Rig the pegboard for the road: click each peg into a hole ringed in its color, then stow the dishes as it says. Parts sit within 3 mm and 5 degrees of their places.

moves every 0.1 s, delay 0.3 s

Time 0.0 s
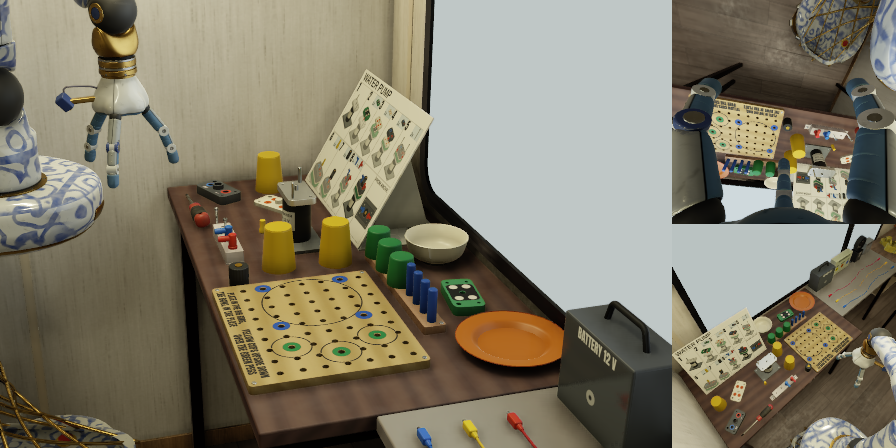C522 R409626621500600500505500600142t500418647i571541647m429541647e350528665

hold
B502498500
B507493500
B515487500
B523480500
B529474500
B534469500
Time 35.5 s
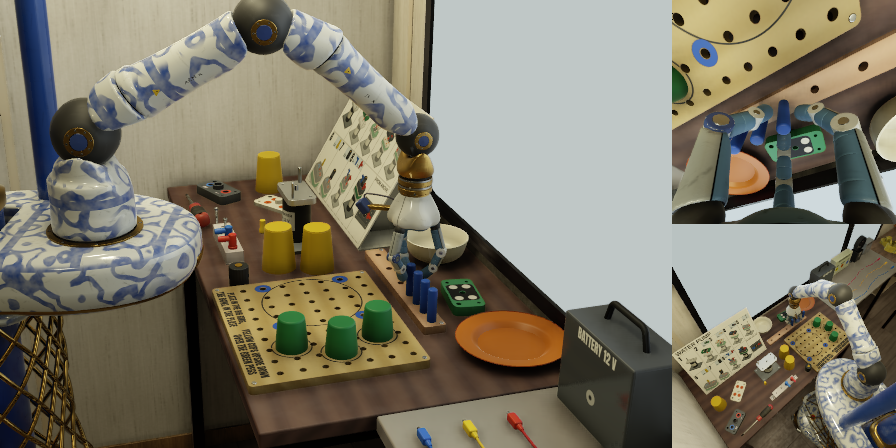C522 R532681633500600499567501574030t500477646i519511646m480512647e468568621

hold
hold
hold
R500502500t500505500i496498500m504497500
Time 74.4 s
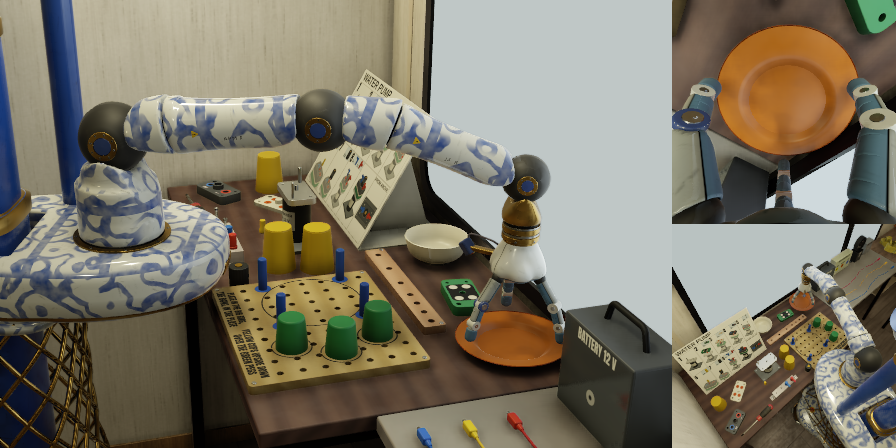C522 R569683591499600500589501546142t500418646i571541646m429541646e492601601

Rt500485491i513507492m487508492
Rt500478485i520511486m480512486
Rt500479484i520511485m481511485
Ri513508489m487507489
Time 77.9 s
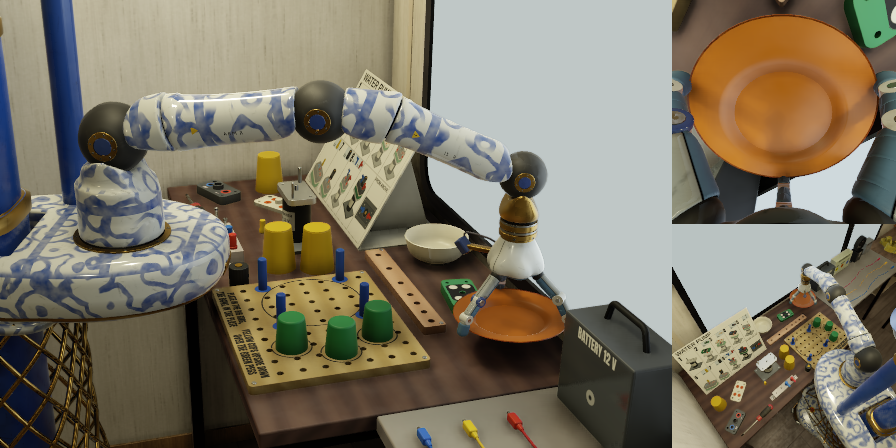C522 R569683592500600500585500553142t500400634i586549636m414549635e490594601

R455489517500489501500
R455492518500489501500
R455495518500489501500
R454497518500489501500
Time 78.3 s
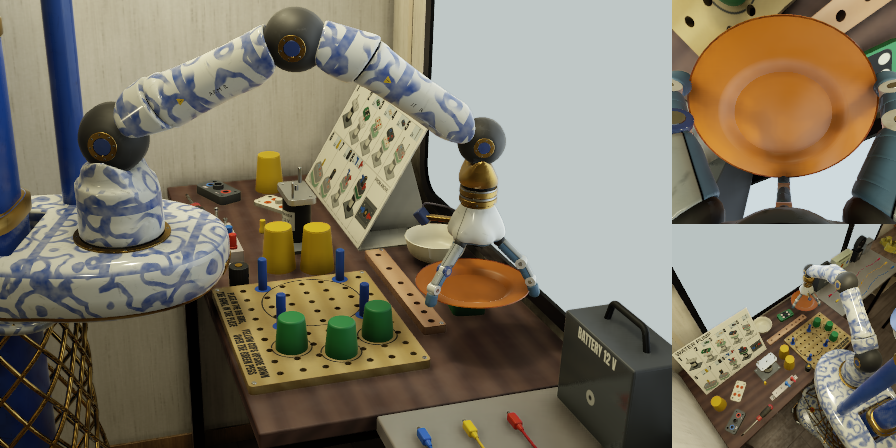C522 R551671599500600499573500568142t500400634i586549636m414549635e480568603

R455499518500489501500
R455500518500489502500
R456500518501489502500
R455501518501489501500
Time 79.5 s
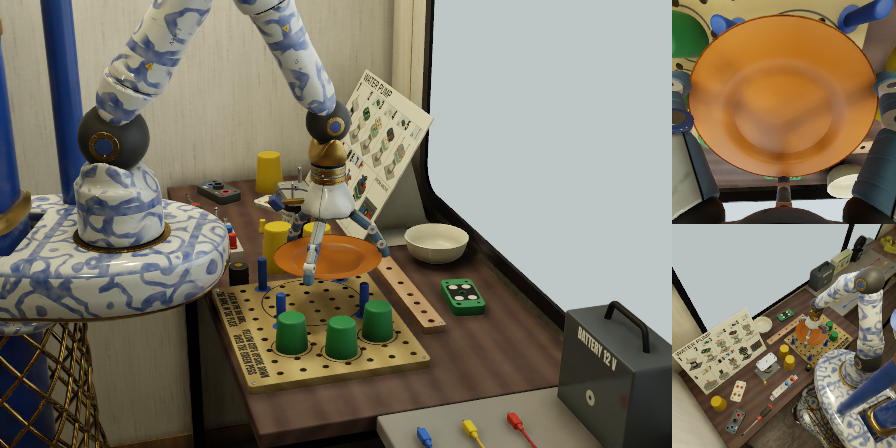C522 R492671623500600499530501595142t500400634i586549636m414549635e452539611

R499505500500499500500
R500502500
R500501500
hold
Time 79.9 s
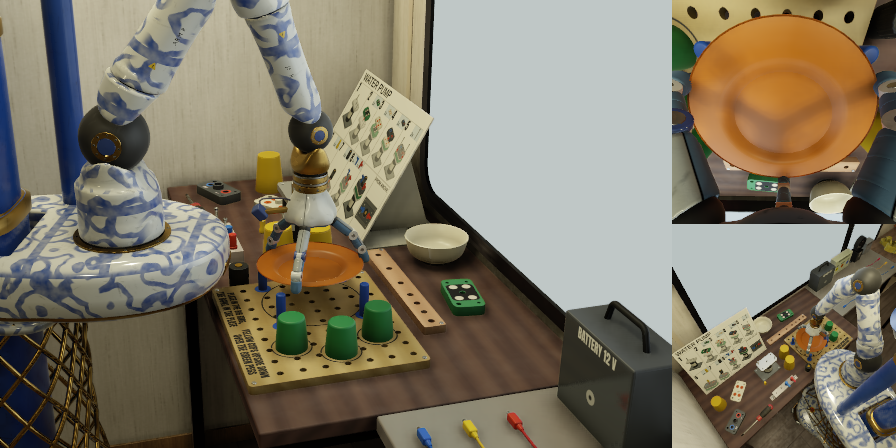C522 R487676625499600499522501598142t500400634i586549636m414549635e453540613

Rt500508504i492496505
hold
hold
R501504501
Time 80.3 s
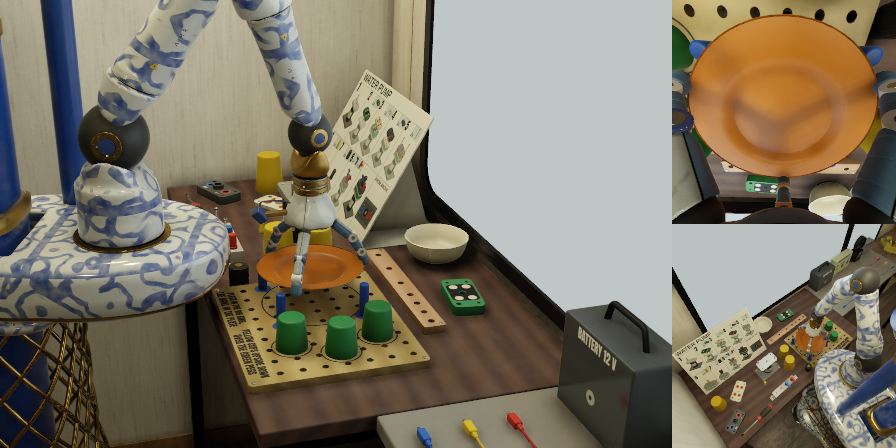C522 R487677625500600499521501598142t500400634i586549636m414549635e454540613

R502511502
R502519501
R501524500
R500520500
R500512500
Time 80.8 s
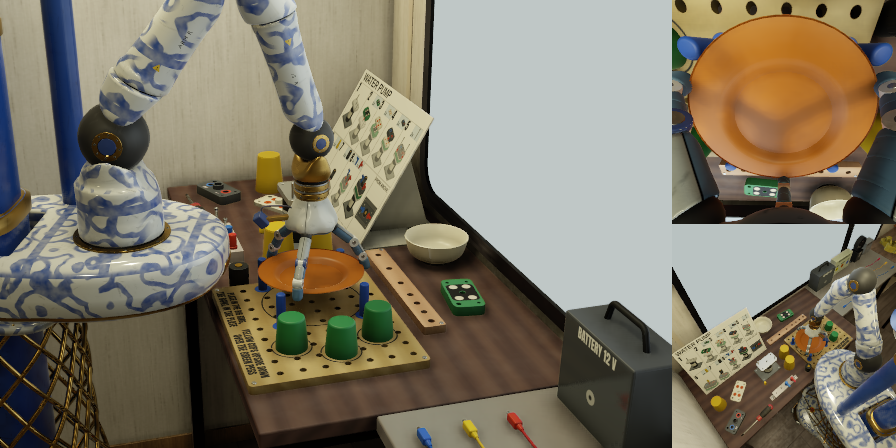C522 R487680626500600499522501598142t500400634i586550636m414549635e457542614

R500506500
R500503500
hold
R499500500
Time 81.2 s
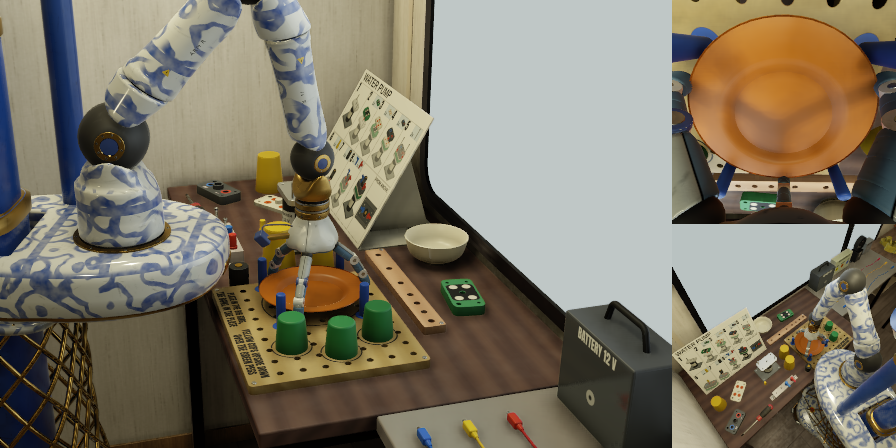C522 R487688626500600499521501598142t500400634i586550636m414549635e464548617

hold
hold
R501501500
R501503499t500505503i494496504m507496504
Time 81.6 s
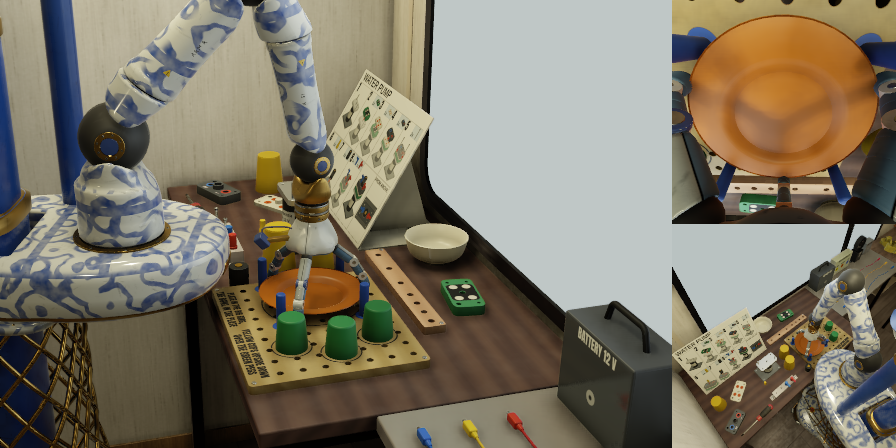C522 R487689626500600499521501598142t500400634i586550636m414549635e464548618

Rt500502501i498499501m502499501
R500501500t500499500i501500500m499500500
Rt500499499i501501499m499500499
Rt500498498i501501499m499501499
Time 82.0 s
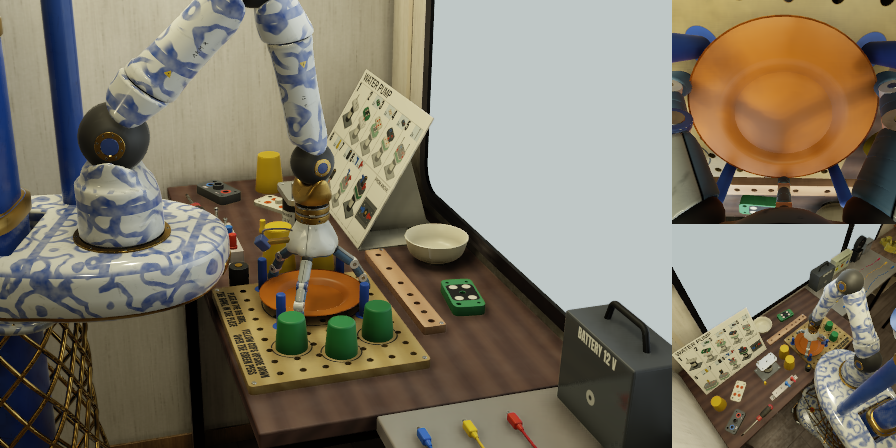C522 R488690626500600499521501598142t500400634i586550635m414550635e465549618

Rt500498497i502501498m498501498
Rt500494495i507504495m493504495
hold
hold
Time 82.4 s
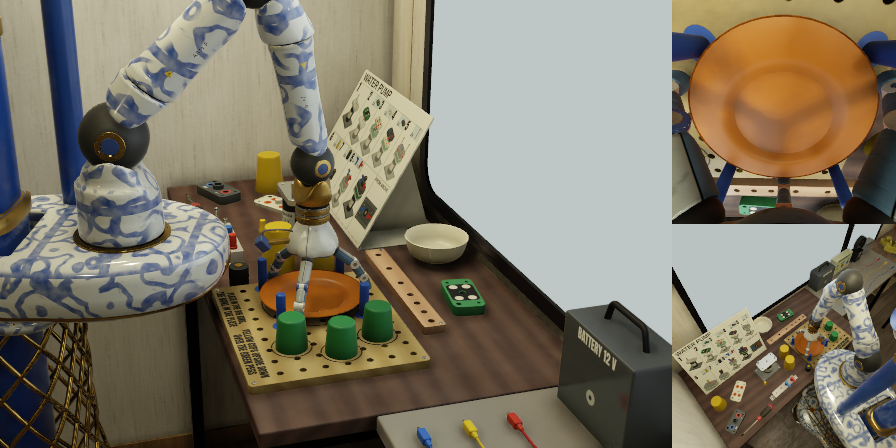C522 R488690626500600499521501598142t500398633i588551634m412550634e465549618

R499494500
R499487500500499500500t500503503i497498502m503498502
R500477500500496500500t500509508i491495506m509495506
R502469501500494500500t500512510i489493509m511494509
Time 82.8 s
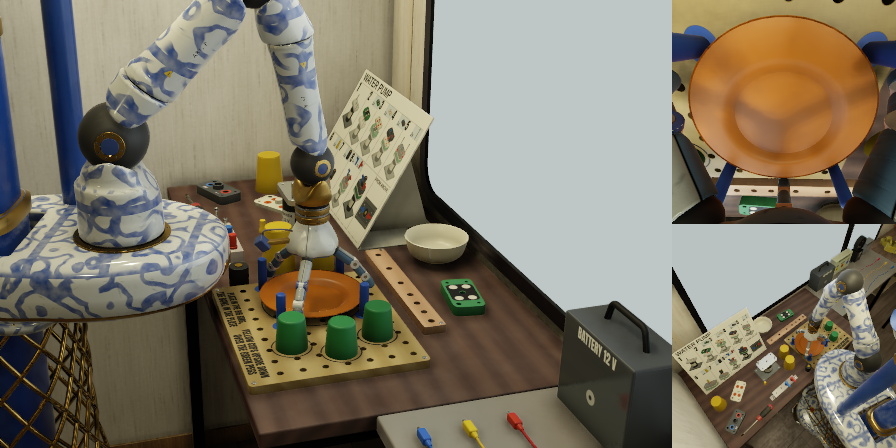C522 R487690626500600499521501598142t500393628i594554630m407553631e465549618

R508466507501492500500t500513509i489494508m511494508
R517467515501490500500t500512508i491495507m510495507
R527477523500490501500t500511507i489494508m511493508
R534488530500490501500t500509506i490494507m510494506
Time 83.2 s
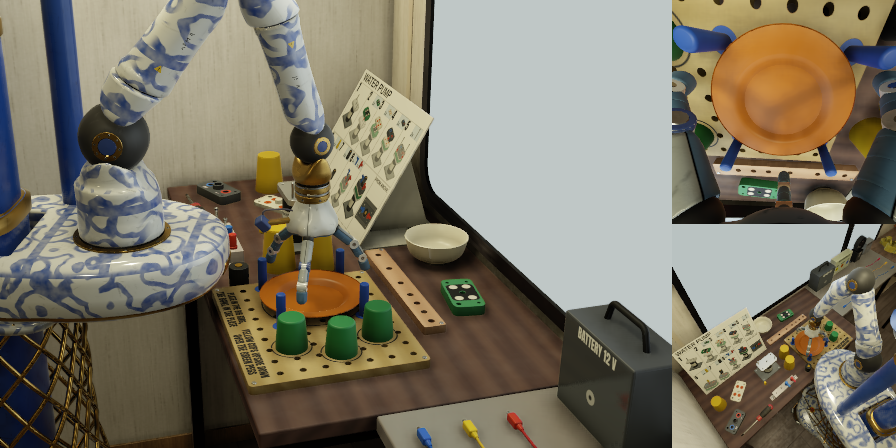C522 R488678626500600499515501599142t500403637i585549637m416548637e458543614

R538495533500490500500t500507504i495497503m504498503
R538497533500491500500t500501500i495497502m503498501
R537498533501491500500t500500499m502499501
R538499533501490499500t500501500i498499501
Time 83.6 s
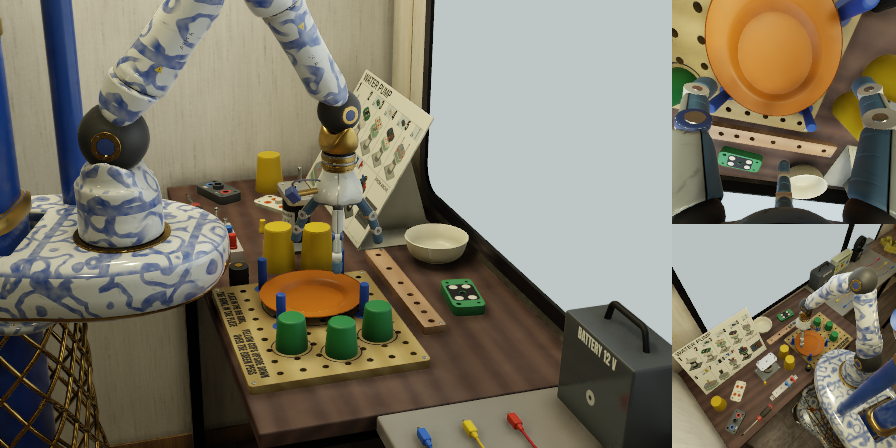C522 R501670637499600499499501600142t500416646i573542645m428541646e456542614

R538500533501490499500t500501501i496498502m504498502
R537501533501490499500t500502501i500500501m501500500
R538502533500490499500i501500500m499500500
R538502533500491499500
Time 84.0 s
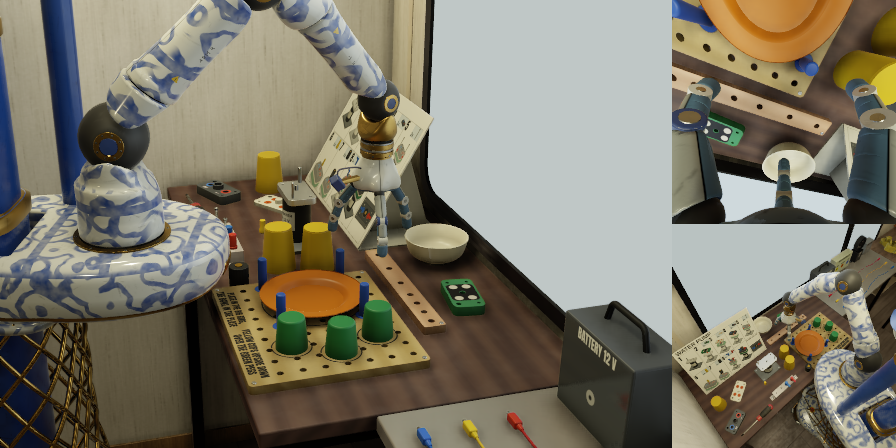C522 R518669652499600499485500599142t500418646i570541646m430540647e466550619

R538503533501491499500
R537505532501490499500
R533507528501490499500
R527509523500491499500
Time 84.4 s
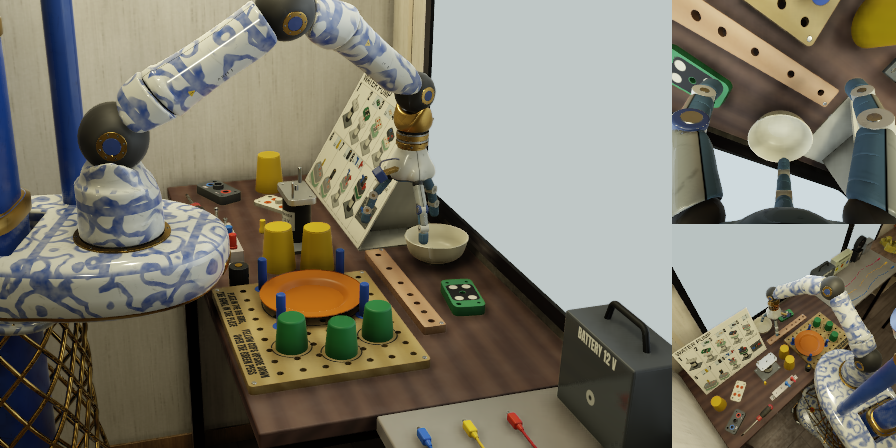C522 R534669667499600499470500595142t500420647i570540647m430540647e477563626

R517511515500493498500
R509512508501495498500
R504508503
R501505501
